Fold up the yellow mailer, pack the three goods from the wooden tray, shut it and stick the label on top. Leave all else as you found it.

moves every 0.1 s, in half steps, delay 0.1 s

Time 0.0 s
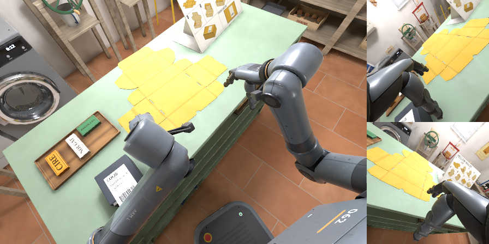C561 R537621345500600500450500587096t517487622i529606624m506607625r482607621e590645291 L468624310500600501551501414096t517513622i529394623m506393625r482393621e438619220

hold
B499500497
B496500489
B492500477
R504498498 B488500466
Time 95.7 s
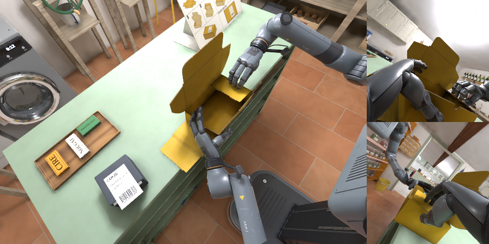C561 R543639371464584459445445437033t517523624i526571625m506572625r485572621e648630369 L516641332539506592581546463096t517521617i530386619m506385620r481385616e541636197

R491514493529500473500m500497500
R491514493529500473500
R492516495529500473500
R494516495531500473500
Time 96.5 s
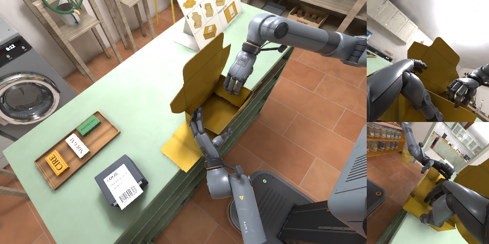C561 R542643369499600499435498424032t517523624i526571625m506571625r485572621e641618380 L516641332539506592581546463096t517521617i530386619m506385620r481385616e541636196

hold
R500504504500500498500
hold
hold
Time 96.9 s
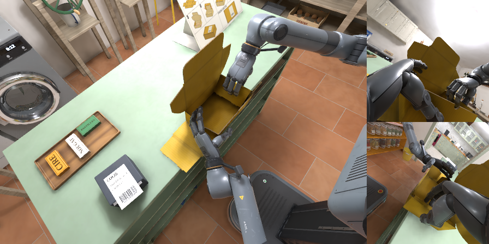C561 R542643369500600500435500424032t517523624i526571625m506571625r485572621e640618381 L516641332539506592581546463096t517521617i530386619m506385620r481385616e541636196

R493512507 L500520502493498487500
R489522511 L501520506493494487500
R485526513 L501520506495492487500
R484524515 L499520506495492487500
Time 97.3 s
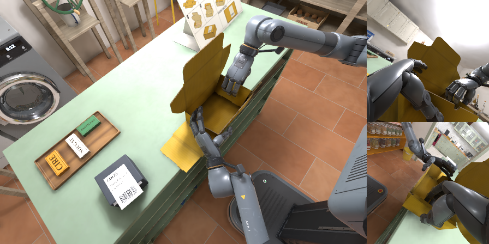C561 R540646370500600500435500424032t517523624i526572625m506571625r485572621e639618381 L516641333536506593582546465096t517521617i530386619m506385620r481385616e544637197

R484524515i500499500 L499522508495494487500
R484524515500502500500 L499522508495494487500
R484524515 Lr501508503
R486524515t500504500i500499500r500497500
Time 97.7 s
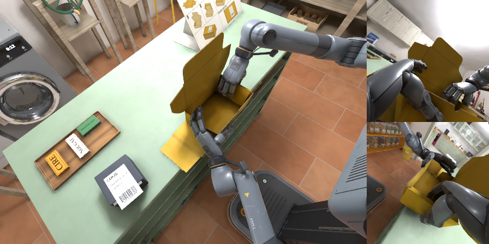C561 R538650372500600500434500425032t517523624i526572625m506571625r485572621e637619380 L516641334531505595584546470096t517521617i530386619m506385620r481386616e550640199

R491516511t500506500i500501500m500499500r500495500 L498522502493500487500
R495508508i500501500r500495500
R499504508t500505500i500501500r500500499 Lr501507503
R499502508t500505500i500499500r500501500 Lt500501500
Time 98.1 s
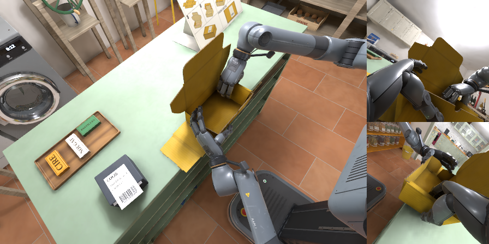C561 R537652374500600500434500424027t517528624i526572625m506571625r485569621e636619380 L516641334531506595584546470096t517521617i530386619m506385620r481386616e552641200

R499502510t500505500
R499502510t500502500i500499500
R501502508t501508497i500494499m500495498r500497499
R501502508t502517493i499488497m500492497r500495499
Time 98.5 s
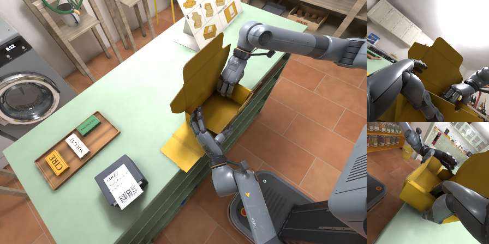C561 R537652374500600500434500425024t517532624i526573625m506572625r485571622e636619380 L516641334531506595584546470096t517522617i530386619m506385620r481385616e552641200

Rt503524490i499485496m500490497 Lt500499500
R499500508r500496499
R499498506i499489497r500496499
Rt503517493i499488497m500493498r500495499
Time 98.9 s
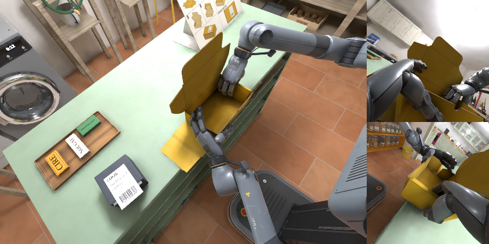C561 R538652375500600500434500425012t517540621i525567624m506568624r486568621e637619380 L516641334531506595584546470096t517521617i530386619m506385620r481385616e552641200

hold
R499502506m500492498
Lt500500501
hold
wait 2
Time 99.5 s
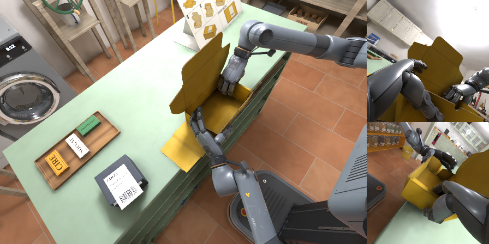C561 R538652375500600500434500425012t517540621i525567624m506568624r486568621e637619380 L516641334530506595584546470096t517521618i530386619m506385620r481385616e552641200

Lt500499500
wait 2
R498502502 L498520502
R494502501 L496520504
R492502499 Lt500500499
R492502499 L494520501
R490502497 L492520501
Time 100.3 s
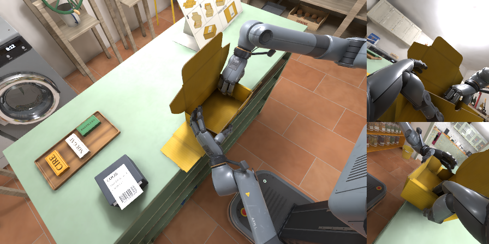C561 R537652375500600500434500425012t517539622i525566624m506567624r486567621e636619380 L516641334530506595584545470096t517521617i530386619m506385620r481386617e552641200

R490502497 Lt499500500r501506503
L494520503
R490500497 L494520501
hold
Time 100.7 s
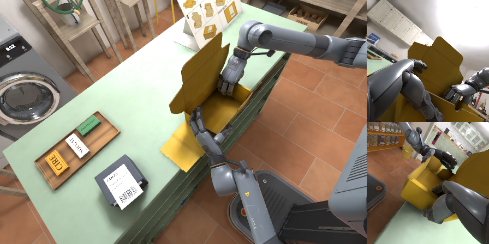C561 R537652375500600500434500425012t517538622i525566624m506566624r486566621e636619380 L516640334530506595584545470096t517521617i530386619m506385620r481386617e552641200

Lr501506502
Lt500501500
R494502497
hold
Lr501506502
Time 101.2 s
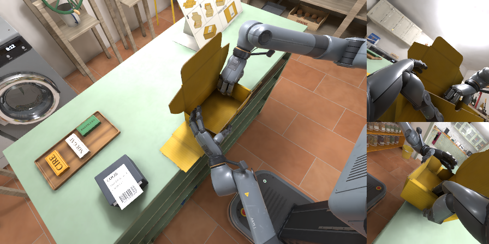C561 R537652375500600500434500425012t517538622i525566624m506566624r486566621e635619380 L515640334530506595584545470096t517522617i530386619m506385620r481386617e551641200

L496518502495504487500
L486510497495516485500r501505501
L475498487494528483500t501499501
R494502499 L468486479494532483500
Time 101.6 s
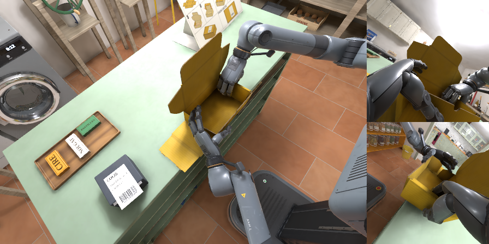C561 R537652375500600500434500425011t517538622i525566624m506566624r486566621e635619380 L515640333538506592583543464096t517522617i530386619m506385620r481386617e546638198

L469474471493534485500
L477456453495534491500t500501500r500500501
L486446438498530496500t500494502i500503502m500502501r500496499
L494464455500518498500t500500499i500499500m500499500r500496499
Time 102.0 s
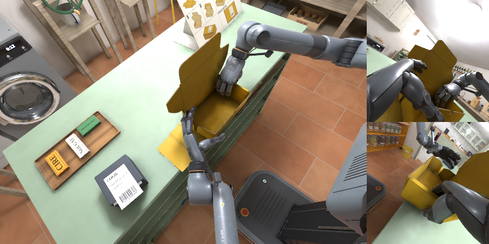C561 R536652375500600500434500425011t517538622i525566624m506566624r486566621e635619380 L510633324559507580574536443096t517522618i530386619m506385620r482389618e519616192

Lt500500499i500499499m500499500r500497499
Li500499499
hold
hold
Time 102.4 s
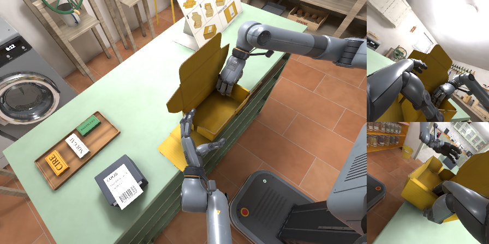C561 R536652375500600500434500425011t517538622i525566624m506566624r486566621e635619380 L510630321564506577571536439096t517520617i530386619m506385620r481385617e514606189

hold
L502498498
L504496496
Rt502518493i499488496m500493497r500496499
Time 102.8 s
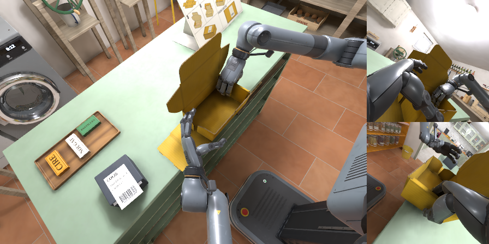C561 R536652375500600500434500425011t517538622i525566624m506566624r486566621e635619380 L510630320564506577571536439096t517520617i530386619m506385620r481385617e514606189

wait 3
Lt500499501i500502501m500501500
Lt500496503i499504503m500504502r500502501
Lt500494504i499507504m500506503r500505503
Lt500492504i499508504m500507504r501507504
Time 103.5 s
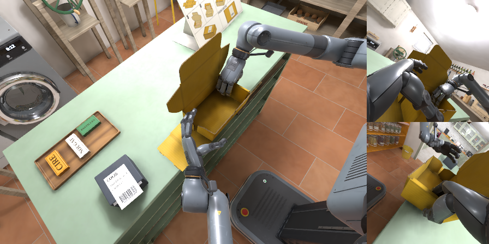C561 R536652375500600500434500425011t517538622i525566624m506566624r486565621e635619380 L510629320564506577571536439096t517520618i530388620m506386621r481386617e515605189

Lt500495502i500504502
hold
hold
hold
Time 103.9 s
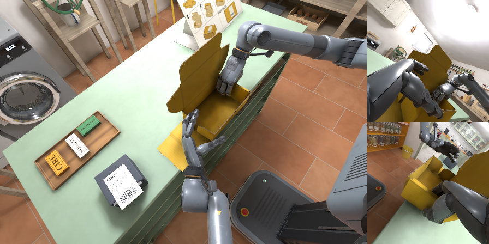C561 R536652375500600500434500425011t517538622i525566624m506566624r486565621e635619380 L510629320564506577571536439096t517513622i529393623m506393624r482393621e515605189

hold
hold
hold
hold
hold
hold
hold
hold
hold
hold
hold
hold
hold
Rt501517494r500496499
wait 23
L505496507493498509500t499490502i500504501m500504500r500504500
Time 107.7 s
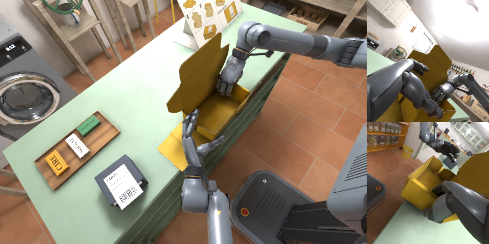C561 R536652375500600500434500425011t517538622i525566624m506566624r486565621e635619380 L510630320564506577571536439096t517513622i529394623m506393624r482393621e515605189

L511492513486498519500t499488502i500505502m500505500r500505500
L515492516484498520500i500505501m500505500r500505500
L514492518484496520500t500494500i499506500m500505500r500505500
L514492518484496522500t500496500m500505500r500505500
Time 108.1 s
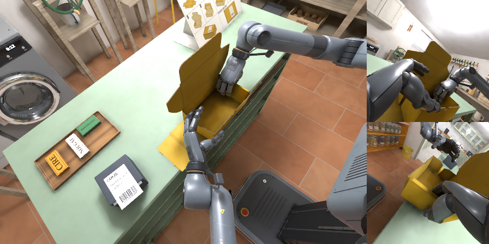C561 R536652375500600500434500425011t517538622i525566624m506566624r486565621e635619380 L512629323560521577567538437086t517501624i528400625m506398624r482398621e515605188

L515492516484496522500t500496500i500504500m500505500r500505500
R498500500500496500500 L515492516486496521500t500495500i500505500m500505500r500505500
R498502500500492500500 L515492516486496521500t500495500i499506500m500505500r500505500
R498504500500490500500 L515492516484496522500t500495500m500505500r500505500
